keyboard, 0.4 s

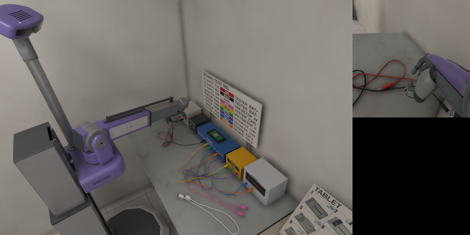R -166 1027 1369, -9 97 -21, -82 4 57, 4, tips 17 31 104, 18 64 105, 6 36 86, -8 31 78, -18 32 70. Base. Camera 1098, -7 57 82, 99 12 0

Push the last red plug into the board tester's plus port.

> a8 f1 s21 k3 q29 j2
